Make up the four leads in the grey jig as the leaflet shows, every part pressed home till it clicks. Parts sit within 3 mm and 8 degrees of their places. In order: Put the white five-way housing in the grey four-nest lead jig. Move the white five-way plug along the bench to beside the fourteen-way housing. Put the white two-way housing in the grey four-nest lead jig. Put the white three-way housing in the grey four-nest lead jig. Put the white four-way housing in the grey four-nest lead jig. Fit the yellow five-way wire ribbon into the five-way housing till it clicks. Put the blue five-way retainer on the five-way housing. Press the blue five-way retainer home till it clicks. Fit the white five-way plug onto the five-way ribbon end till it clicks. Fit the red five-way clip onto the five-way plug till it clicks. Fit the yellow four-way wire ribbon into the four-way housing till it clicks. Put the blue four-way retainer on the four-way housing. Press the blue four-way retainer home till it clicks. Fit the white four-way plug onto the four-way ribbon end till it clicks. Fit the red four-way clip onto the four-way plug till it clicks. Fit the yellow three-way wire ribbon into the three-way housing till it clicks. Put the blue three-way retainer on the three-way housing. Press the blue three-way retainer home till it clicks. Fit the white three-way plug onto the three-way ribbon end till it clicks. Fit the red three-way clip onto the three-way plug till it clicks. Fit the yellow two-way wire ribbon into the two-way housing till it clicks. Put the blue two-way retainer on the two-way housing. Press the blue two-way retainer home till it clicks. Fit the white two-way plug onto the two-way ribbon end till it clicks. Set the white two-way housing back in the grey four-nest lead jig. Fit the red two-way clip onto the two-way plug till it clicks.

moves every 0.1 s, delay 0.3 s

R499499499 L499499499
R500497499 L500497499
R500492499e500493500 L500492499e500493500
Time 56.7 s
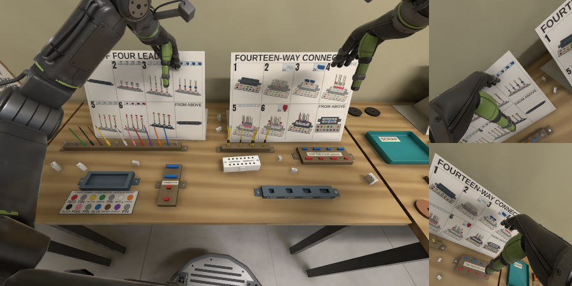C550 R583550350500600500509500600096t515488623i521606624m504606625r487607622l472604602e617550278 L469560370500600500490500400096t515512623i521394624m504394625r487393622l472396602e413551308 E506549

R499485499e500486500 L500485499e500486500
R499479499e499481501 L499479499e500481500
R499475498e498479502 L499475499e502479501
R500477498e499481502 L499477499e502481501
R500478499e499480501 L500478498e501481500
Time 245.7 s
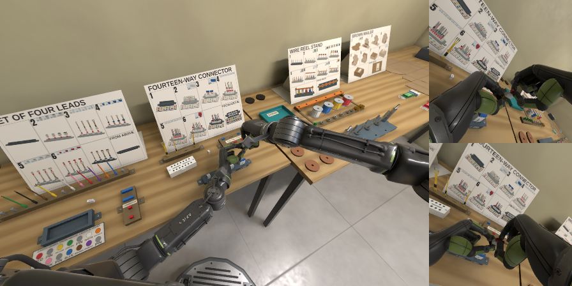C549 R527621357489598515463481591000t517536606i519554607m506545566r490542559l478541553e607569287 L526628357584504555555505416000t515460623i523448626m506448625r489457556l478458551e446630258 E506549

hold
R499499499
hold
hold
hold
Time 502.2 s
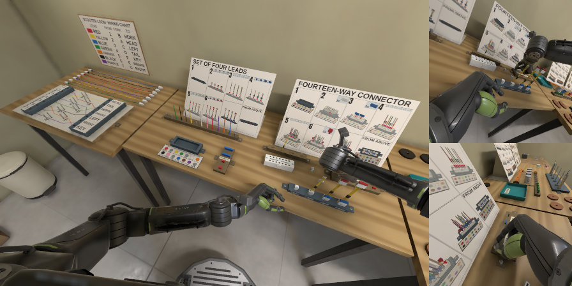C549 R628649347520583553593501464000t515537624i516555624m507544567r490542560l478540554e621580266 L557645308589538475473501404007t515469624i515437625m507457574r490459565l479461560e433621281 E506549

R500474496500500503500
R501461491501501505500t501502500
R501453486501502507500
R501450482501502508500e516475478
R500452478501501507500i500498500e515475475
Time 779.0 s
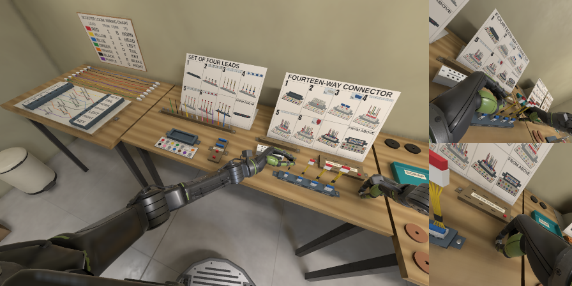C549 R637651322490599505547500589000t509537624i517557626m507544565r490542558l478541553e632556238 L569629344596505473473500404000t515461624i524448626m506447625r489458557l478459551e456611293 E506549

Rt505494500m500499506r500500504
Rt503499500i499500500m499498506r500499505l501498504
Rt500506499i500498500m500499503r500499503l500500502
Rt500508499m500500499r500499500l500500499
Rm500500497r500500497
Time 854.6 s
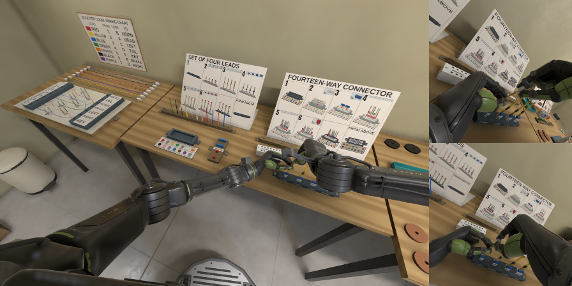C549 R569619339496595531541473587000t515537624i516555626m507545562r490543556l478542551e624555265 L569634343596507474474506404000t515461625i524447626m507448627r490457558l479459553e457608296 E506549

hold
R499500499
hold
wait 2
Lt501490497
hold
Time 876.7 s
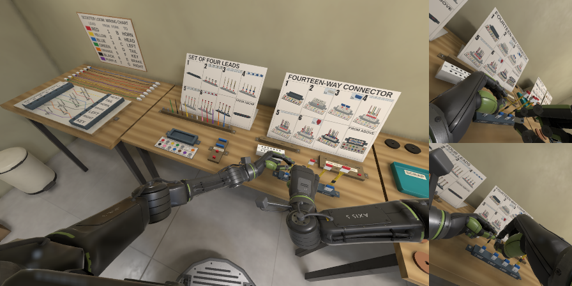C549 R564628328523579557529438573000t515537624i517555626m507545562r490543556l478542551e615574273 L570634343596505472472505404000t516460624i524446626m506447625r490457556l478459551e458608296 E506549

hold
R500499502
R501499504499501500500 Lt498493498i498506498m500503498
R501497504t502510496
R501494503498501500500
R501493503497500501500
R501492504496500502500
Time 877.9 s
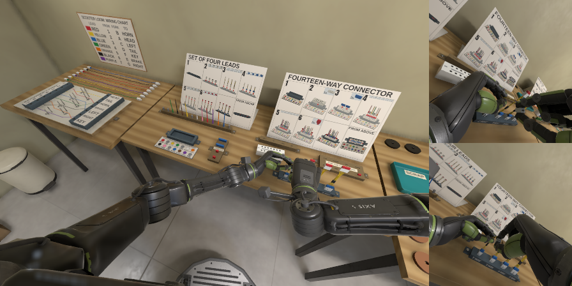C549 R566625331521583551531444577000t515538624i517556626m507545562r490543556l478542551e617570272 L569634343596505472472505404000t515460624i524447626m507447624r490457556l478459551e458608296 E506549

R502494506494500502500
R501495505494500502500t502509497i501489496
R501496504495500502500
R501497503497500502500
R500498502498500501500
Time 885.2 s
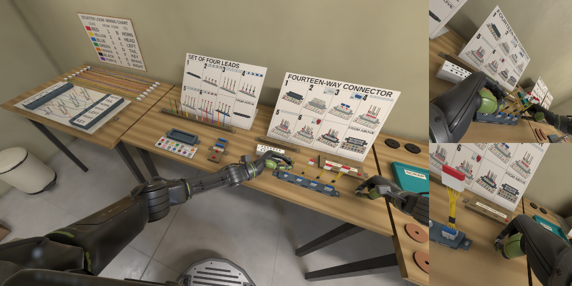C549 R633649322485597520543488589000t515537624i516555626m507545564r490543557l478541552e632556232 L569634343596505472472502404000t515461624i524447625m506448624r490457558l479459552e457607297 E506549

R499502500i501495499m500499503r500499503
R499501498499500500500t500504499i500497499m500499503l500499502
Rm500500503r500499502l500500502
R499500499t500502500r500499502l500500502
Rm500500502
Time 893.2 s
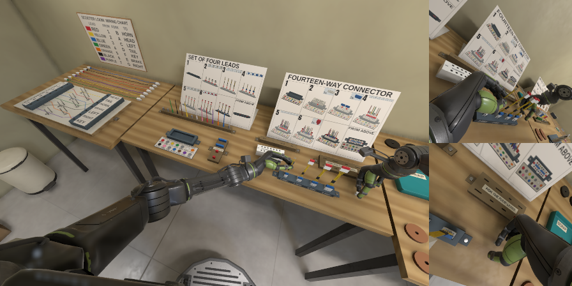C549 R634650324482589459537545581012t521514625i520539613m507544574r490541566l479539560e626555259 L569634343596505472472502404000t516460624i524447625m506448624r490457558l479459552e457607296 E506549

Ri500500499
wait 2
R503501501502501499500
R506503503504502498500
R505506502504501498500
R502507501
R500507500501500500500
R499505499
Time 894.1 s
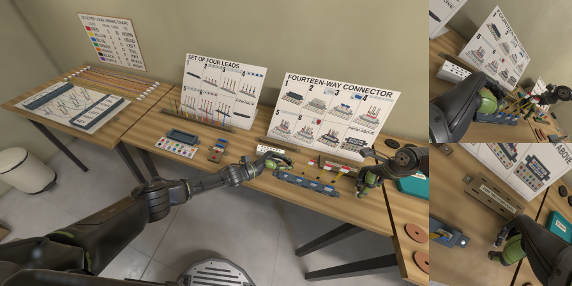C549 R636651325482591462539542582012t521514625i520538611m507544574r490541566l479539560e626556259 L569634343596505472472502404000t516460624i524447625m506448624r490457558l479459552e457607296 E506549

R498502499
hold
hold
hold
hold
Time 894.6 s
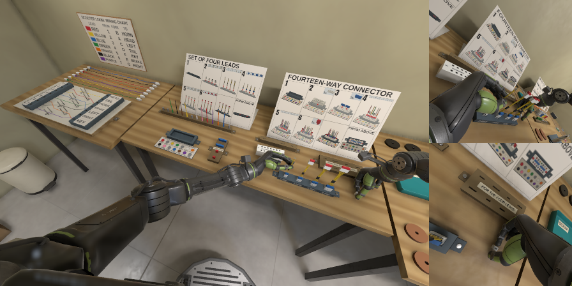C549 R636655326483592464539540583012t521514625i520538611m507544574r490541566l479539560e626558260 L569634343596505472472502404000t516460624i524447625m506448624r490457558l479459552e457607296 E506549

hold
hold
R499497498502500499500
R499496497504500498500
R499496497503500498500
R498497498502500498500
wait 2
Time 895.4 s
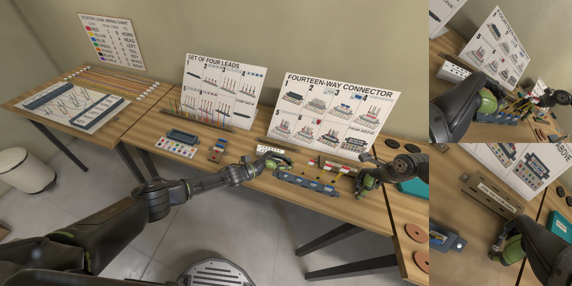C549 R636654325484593467539537584012t521514625i520538611m507544574r490541566l479539560e627557258 L569634343596505472472502404000t516460624i524447625m506448624r490457558l479459552e457607296 E506549

hold
Ri500500501
R499498499
Ri500501501
Ri500501501
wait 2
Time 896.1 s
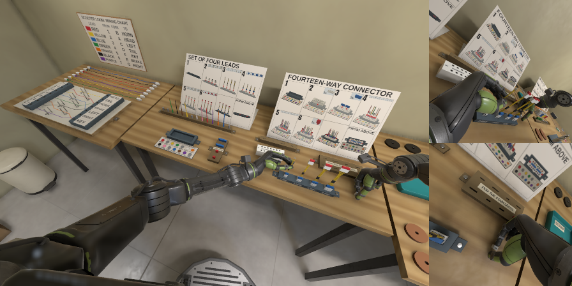C549 R636654326485594468540535585012t521514625i520538612m507544574r490541566l479539560e627557257 L569634343596505472472502404000t516460624i524447625m506448624r490457558l479459552e457607296 E506549

Ri500501501
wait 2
Rt497504501i500500501
Rt496502501
Rt497503501i500501501
Rt499505500i500501501
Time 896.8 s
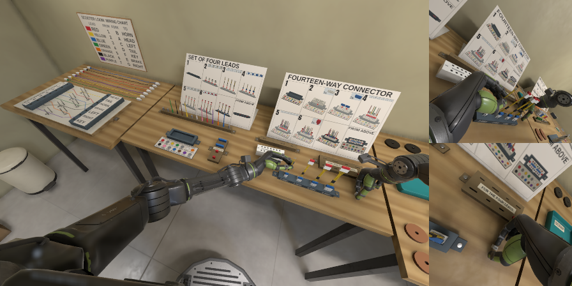C549 R636654326485594468540535585013t521514625i520540614m507544574r490541566l479539560e627557257 L569634343596505472472502404000t516460624i524447625m506448624r490457558l479459552e457607296 E506549

Rt501506500
Rt501506500
Rt501505500
Rt501505500
Rt501506500
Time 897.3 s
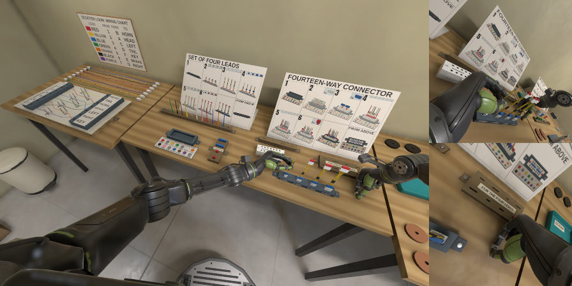C549 R636654326485594468540535585007t517520626i520541616m507544574r490541566l479539560e627557257 L569634343596505472472502404000t516460624i524447625m506448624r490457558l479459552e457607296 E506549

Rt502506500
Rt502508499
Rt502508499i500499499
Rt502508499i500498499
Rt502508499i500497498
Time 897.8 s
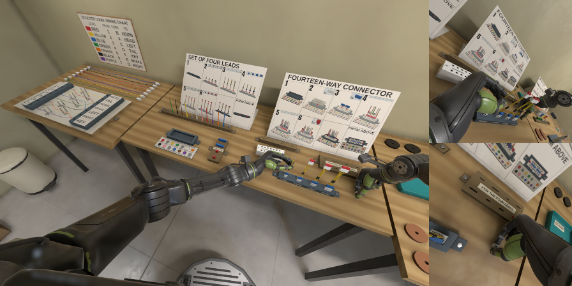C549 R636654326485594468540535585004t518524627i520542616m507544574r490541566l479539560e627557257 L569634343596505472472502404000t516460624i524447625m506448624r490457558l479459552e457607296 E506549

Rt502508499
R499498499502500500500
R499496499504500498500
R499495498506500497500t502508499i500497499
R498495498506500498500t502508499i500497499
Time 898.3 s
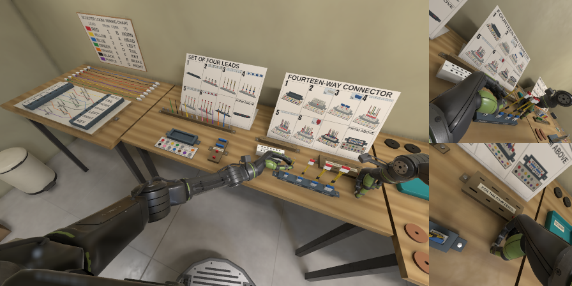C549 R636654326485594468540535585003t519525627i520542616m507544574r490541566l479539560e627557256 L569634343596505472472502404000t516460624i524447625m506448624r490457558l479459552e457607296 E506549

R498495498504500499500t502508499i500497499 Lt501493498m500503499
R499497499502500499500t502508499
Rt501509499i500496498
hold
hold
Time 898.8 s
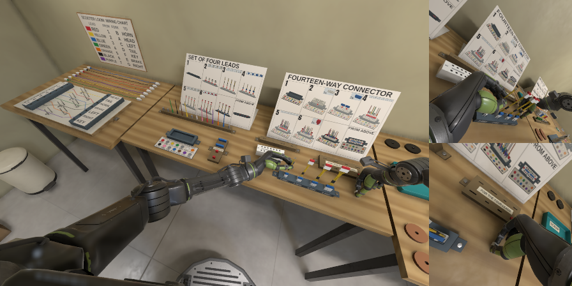C549 R636652326488596476541527587002t520526627i520544617m507544574r490541566l479539560e629555252 L569634343596505472472502404000t516460624i524447625m506448624r490457558l479459552e457607296 E506549

hold
Rt499518496i499496497
Rt498519495i499495496
Rt498520495i498493496
Rt501519494i497494496
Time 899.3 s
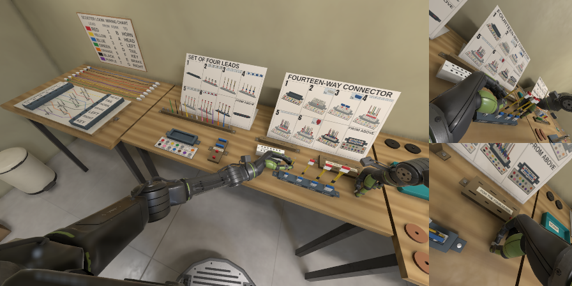C549 R636652326488596476541526587002t520527627i521544618m507544574r490541566l479539560e629555252 L569634343596505472472502404000t516460624i524446625m507448625r490457558l479459552e457607296 E506549

Rt504519494
Rt505519494
hold
hold
Rt503505499i500498499
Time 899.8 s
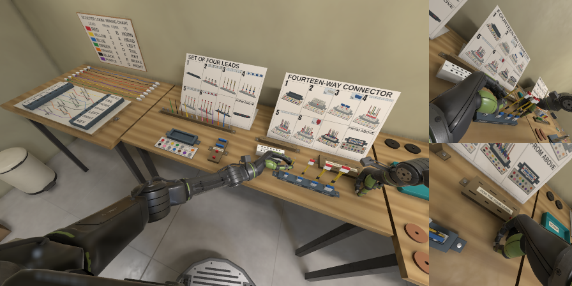C549 R636652326488596476541526587000t514533625i521548619m507544574r490541566l479539560e629555252 L569634343596505472472502404000t516460624i524446625m507448625r490457558l479459552e457607296 E506549

R499497499
hold
Rt504505499
hold
Ri500498499
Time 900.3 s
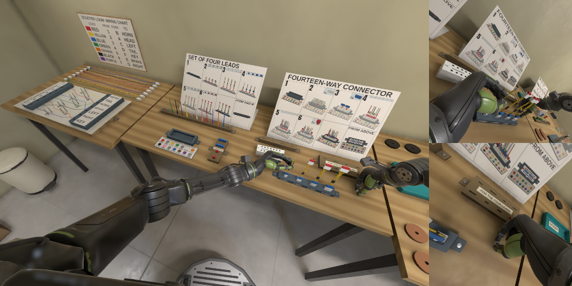C549 R636652326488596476541526587000t514533626i521550620m507544574r490541566l479539560e629555252 L569634343596505472472502404000t516460624i524446625m507448625r490457558l479459552e457607296 E506549

hold
hold
R499499498504500499500t501503499
R498500498506500499500
R498500498504500499500i500498499
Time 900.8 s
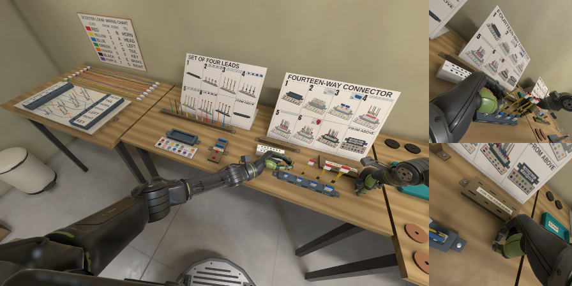C549 R636652326488596476541526587000t517533626i521550620m507544574r490541566l479539560e629555252 L569634343596505472472502404000t516460624i524446625m507448625r490457558l479459552e457607296 E506549

R498499499t501502500
Ri500499500
hold
hold
Rt503499500i500500499
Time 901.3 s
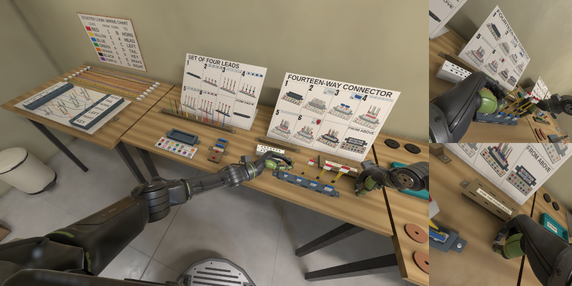C549 R636652326490598482541521589000t516532626i521550620m507544574r490541566l479539560e629555250 L569634343596505472472502404000t516460624i524446625m507447625r490457558l479459552e457607297 E506549

hold
hold
Rt503499500i500500501
hold
hold
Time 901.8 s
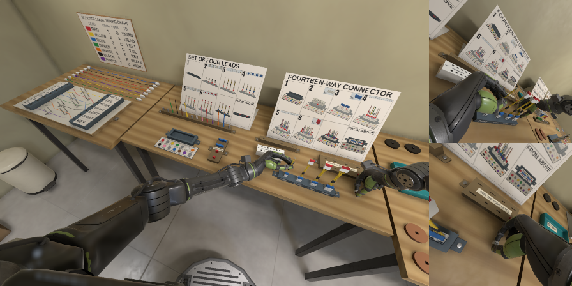C549 R636652326490598482541521589002t518530626i521550619m507544574r490541566l479539560e629555250 L569634343596505472472502404000t516460624i524446625m507448625r490457558l479459552e457607296 E506549

Rt502499500
Rt502499500
hold
hold
hold
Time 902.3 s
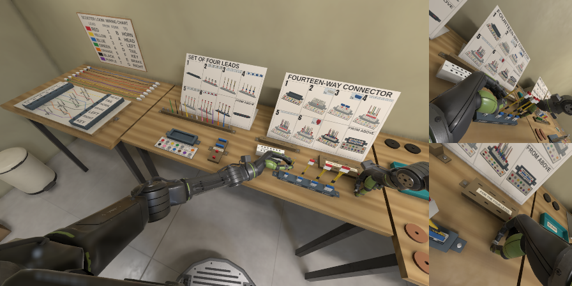C549 R636652326490598482541521589003t521529626i521551620m507544574r490541566l479539560e629555250 L569634343596505472472502404000t516460624i524446625m507448625r490457558l479459552e457607296 E506549

R499497500t501494499
R499496501t501495499
R499493501t500494499
R499490500t498492499
R499488499t498495500
R499489499t499498500
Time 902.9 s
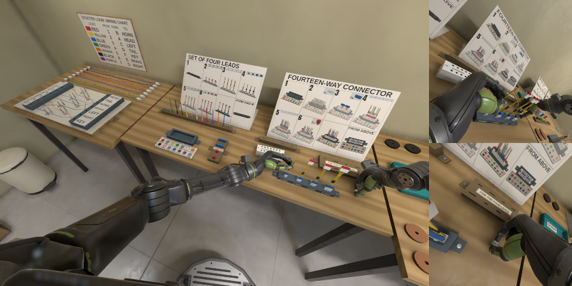C549 R636652326490598482541521589008t523524625i521550620m507544574r490541566l479539560e629555249 L569634343596505472472502404000t516460624i524446625m507448625r490457558l479459552e457607296 E506549

R498493499t499501500
Rt500502500
hold
hold
hold
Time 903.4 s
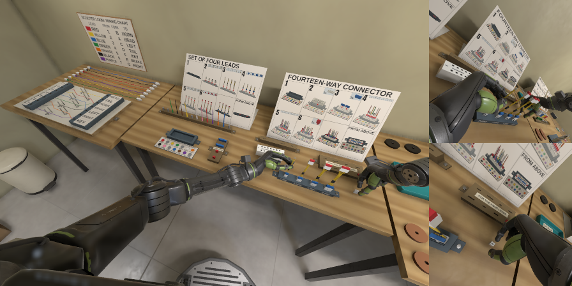C549 R636648326490598482541521589013t521519625i521550620m507544574r490541566l479539560e630554248 L569634343596505472472502404000t516460624i524446625m507448625r490457558l479459552e457607296 E506549

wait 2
Rt494501499i499497499m499499501
Rm499501504
Ri499497500
Ri500497500m500500503
Rm500499502
Rm500499502
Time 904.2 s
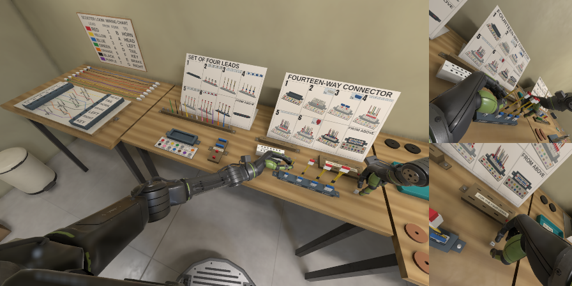C549 R636648326490598482541521589010t516521624i521548619m506544577r490541566l479539560e630554248 L569634343596505472472502404000t516460624i524446625m507448625r490457558l479459552e457607296 E506549

Rm500499502
Rm500499502
Rm500499502
Rm500499502
Rm500499502
Rm500499502
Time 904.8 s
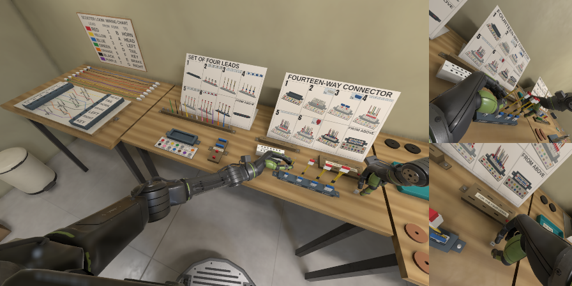C549 R636648326490598482541521589008t515521624i521545619m506542582r490541566l479539560e630554248 L569634343596505472472502404000t516460624i524446625m507448625r490457558l479459552e457607296 E506549

Rm500500502
R499498499501500500500m500500502
R498495497504502498500m500500502
R495491496507504495500m500499502
R493488495509506494500m500499502
R493487495510506494500m500499502
R494489496508505495500m500500502
R495492498506504496500m500500502
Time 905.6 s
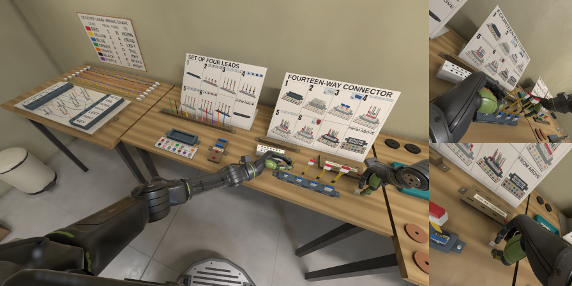C549 R636646326493599487544515589007t515521624i521545619m506541586r490541566l479539560e631554244 L569634343596505472472502404000t516460624i524446625m507448625r490457558l479459552e457607296 E506549

R497495498m500500502
Rm500500502
Rm500500502
Rm500500502
hold
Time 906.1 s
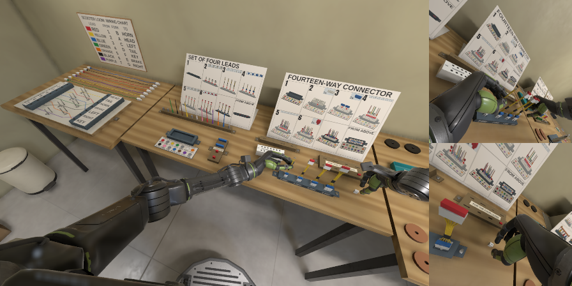C549 R634641325500600501552499585007t515521624i521545619m506540589r490541566l479539560e632554238 L569634343596505472472502404000t516460624i524446625m507447625r490457558l479459552e457607297 E506549

Rt500496501i500508504m500502505
Rt500486502i501526509m499512517
Rt500479501i503547507m499531529
Rt500473498i502542502m501557527
Rt500479497i502533496m502545515
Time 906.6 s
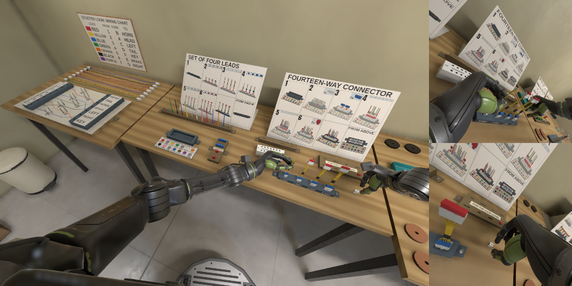C549 R634641325500600500552500585012t515519625i521550622m506541595r490541566l479539560e631554238 L569634343596505472472502404000t516460624i524446625m507448625r490457558l479459552e457607296 E506549

Rm502529502
Rt500496499m501514499
hold
Rt500505501i500493501m500493500
Rt500511501i500486501m500488500
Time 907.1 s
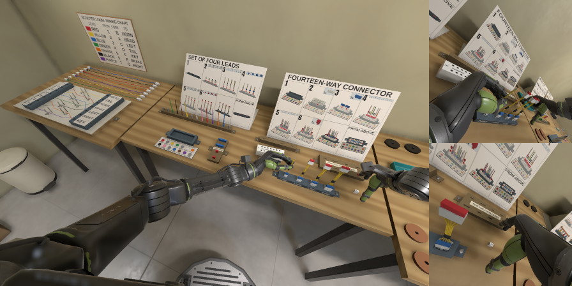C549 R634641325500600500552500585096t515488623i524603625m506598626r490541566l479539560e632554238 L569634343596505472472502404000t516460624i524446625m507447625r490457558l479459552e457607296 E506549

Rt500514501i500487500m500489500
Rt500513500i500490500m500488500
Rt500512500i500489500m500488500
Rt500513500i500488500m500488500
Rt500512500i500489500m500488500 Lt499494498m499504498
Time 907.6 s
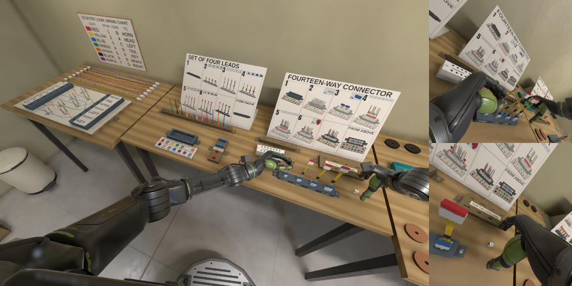C549 R634641325500600500552500585079t515498624i524592626m507594625r490541566l479539560e632554238 L569634343596505472472502404000t516460624i524446625m507447625r490457558l479459552e457607296 E506549

Rt500511500i500488500m500488500
Rt500510500i500488500m500487500
Rt500509500i500488500m500489500
Rt500510500i500494500m500494500
Rt500501499i500498499m500498499
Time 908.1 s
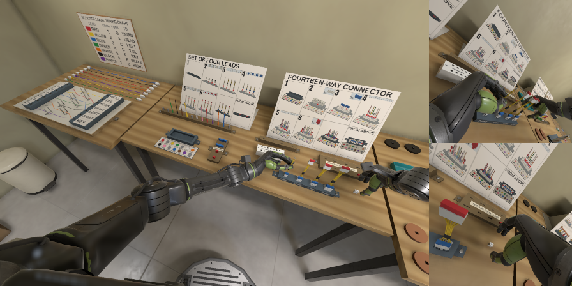C549 R634641325500600500552500585043t515517624i524575626m506575626r490541566l479539560e632554238 L569634343596505472472502404000t516460624i524446625m506448625r490457558l479459552e457607296 E506549

Rt501507498i499495498m500495498r500500499l500500499
Rt500501500i500498500m500498500r500499500l500499500
Rt501508499i499496500m500496499r500500499l500500499
Rt501512497i499495499m499495498r500500497l500500497
Rt499500501i500502501m500502501r500500501l500500501
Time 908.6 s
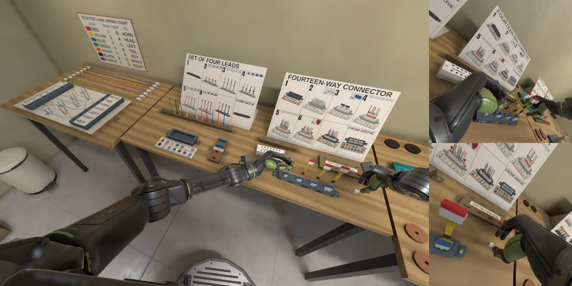C549 R634641325500600500552500585021t515527624i524563625m506564625r490541566l479539560e632554238 L569634343596505472472502404000t515460624i524446625m506448625r490457558l479459552e457607296 E506549

Ri501504501l500500501
Rr500500502
Rm500501500
Rt500499500
hold
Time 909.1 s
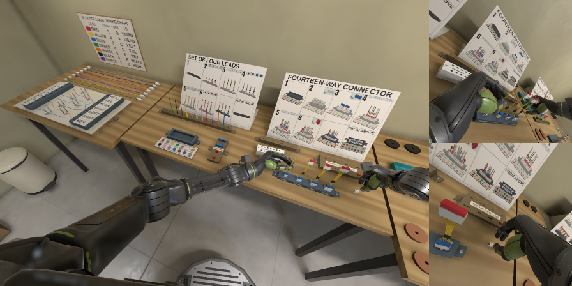C549 R634641325500600500552500585014t515533624i523562625m506562625r490540566l479539559e632554238 L569634343596505472472502404000t515460624i524446625m506448625r490457558l479459552e457607296 E506549

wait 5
R499500499
R499501499
R499501499
R499501500
R498502500
R498503499
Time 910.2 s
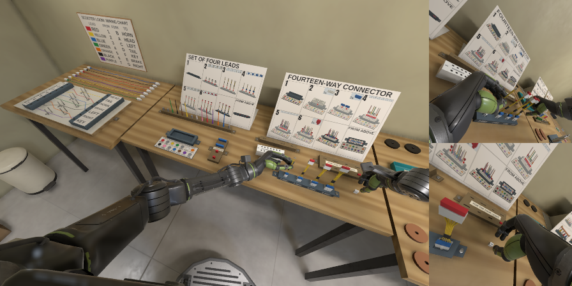C549 R634642325500600500552500585018t515530624i524563626m506563625r490540566l478539559e631554238 L569634343596505472472502404000t515460624i524446625m506448625r490457558l479459552e457607297 E506549

R499503499
R500503499
R499503499
R499503499
R499503499
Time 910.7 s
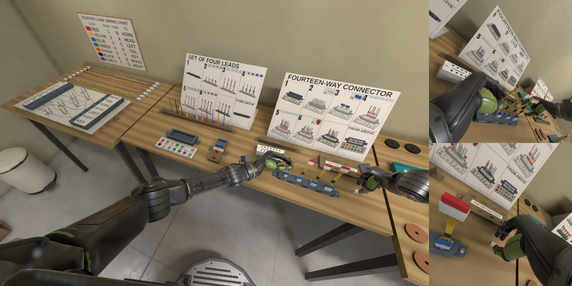C549 R633644325500600500552500586018t515530624i524563626m506563625r490540566l478539559e631554239 L569634343596505472472502404000t515460624i524446625m506448625r490457558l479459552e457607296 E506549

R499503499
R499502499
R499502499
R499502499
R499501499
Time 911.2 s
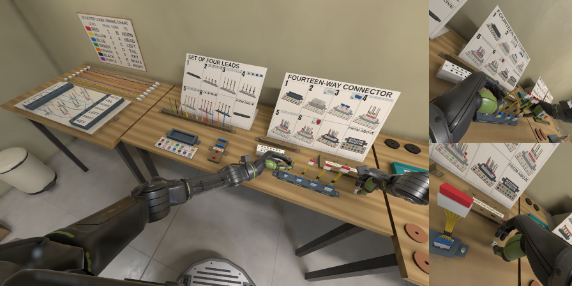C549 R634647325500600500552500585018t515530624i524563626m506563625r490540566l478539559e631555240 L569634343596505472472502404000t515460624i524446625m506448625r490457558l479459552e457607296 E506549

R499500499
hold
hold
hold
hold
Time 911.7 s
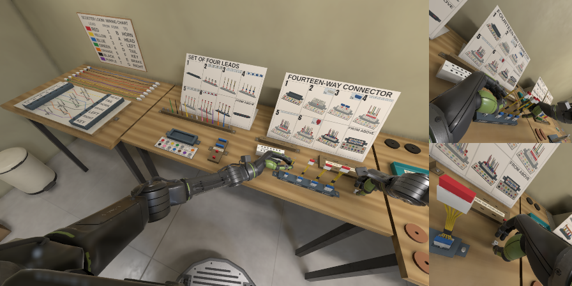C549 R634648325500600500552500585018t515530624i524563626m506563625r490540566l478539559e631556241 L569634343596505472472502404000t515460624i524446625m506448625r490457558l479459552e457607296 E506549

hold
hold
R498501499
R497504499
R498505499
R499503499 Lt501494498i499503499m500503498
R499501499
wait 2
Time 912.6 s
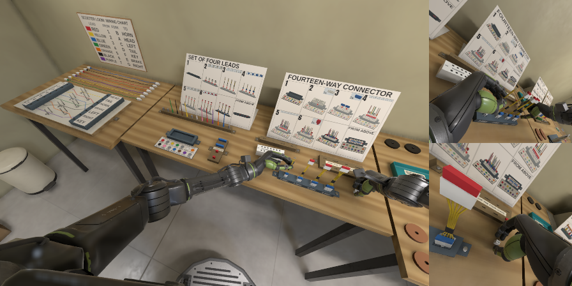C549 R633650325500600500552500585018t515530624i524563626m506563625r490540566l478539559e631556242 L569634343596505472472502404000t515460624i524446625m506448625r490457558l479459552e457607296 E506549

Rt500505500i500494500m500495500
hold
Rt500505500i500494500m500495500
Rt500505500i500494500m500495500
Rt500505500i500494500m500495500
Rt500501500i500494500m500495500
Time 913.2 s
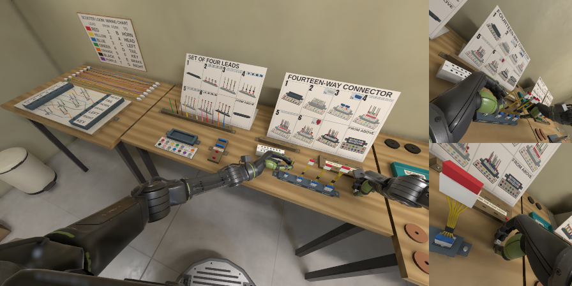C549 R633651325500600500552500585011t515534625i524559626m506559625r490540566l478539559e631556242 L569634343596505472472502404000t516460624i524446625m506448624r490457558l479459552e457607296 E506549

Rt501505499i499498499m500499499
Rt501509497i498497498m500498498r500500497l500500498
Ri499498498l501500497
Rt500508498m500495499r500500497
Rm499494498r500500497l501501498
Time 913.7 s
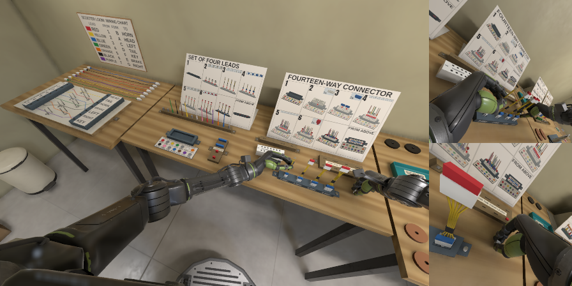C549 R633650325500600500552500585003t515536625i524553626m506555626r490540566l478539559e631556242 L569634343596505472472502404000t516460624i524446625m506448624r490457558l479459552e457607296 E506549

Rl500501498
Rr500501498
hold
hold
hold
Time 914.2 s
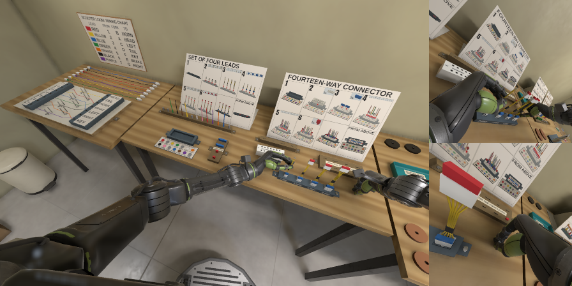C549 R633651325500600500552500585000t515538625i523549625m506555626r490540561l479540555e631556242 L569634343596505472472502404000t516460624i524446625m506448624r490457558l479459552e457607296 E506549

hold
R499498499501494499500
R499497499501488500500t499506498
R499498498500485500500
R498498498500483500500
R498498498500482500500
R498498499500482500500
